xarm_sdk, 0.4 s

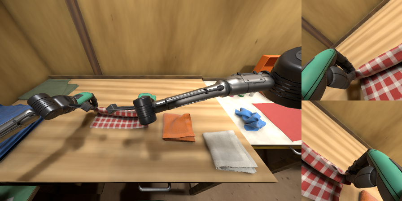R 505 35 903, 27 1 -96, 96 2 27, 0, tips 15 42 124, 22 50 126, 4 48 126, -13 47 122, -28 49 109. L 527 289 890, 26 -1 -96, -96 5 -26, 0, tips 14 -47 121, 17 -60 126, 4 -54 124, -13 -51 122, -28 -52 109. Base. Head 0 32. Camera 165 0 1262, 75 0 -66, 0 -100 0
right.set_servo_cartesian([505.0, 35.0, 903.0, 164.2, -0.1, 91.3])
right.set_gripper_position(0)
right.move_thumb(15.1, 41.6, 124.4)
right.move_index(22.1, 50.3, 125.7)
right.move_middle(4.4, 48.0, 125.7)
right.move_ring(-12.5, 46.7, 122.0)
right.move_little(-28.0, 49.3, 109.4)
left.set_servo_cartesian([526.8, 288.7, 890.1, -164.8, 0.4, -93.0])
left.set_gripper_position(0)
left.move_thumb(13.6, -47.0, 120.6)
left.move_index(16.7, -59.6, 125.9)
left.move_middle(3.7, -53.8, 124.0)
left.move_ring(-12.7, -51.0, 121.7)
left.move_little(-27.8, -52.4, 108.9)
base.move(0.0, 0.0, 0.0)
head.move(0.1, 31.6)

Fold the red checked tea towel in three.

right.set_servo_cartesian([485.8, 34.3, 885.6, 159.5, 0.0, 91.7])
right.move_thumb(19.5, 76.5, 105.3)
right.move_index(18.3, 29.6, 116.0)
right.move_middle(5.0, 37.3, 119.7)
right.move_little(-28.0, 50.0, 109.4)
left.set_servo_cartesian([508.8, 288.6, 877.3, -160.1, 0.2, -93.0])
left.move_thumb(19.7, -70.0, 107.8)
left.move_index(19.3, -37.7, 116.7)
left.move_middle(4.2, -47.3, 121.2)
left.move_ring(-12.7, -50.9, 121.7)
left.move_little(-27.9, -52.3, 108.9)
base.move(0.0, 0.2, 0.0)
head.move(0.0, 31.7)
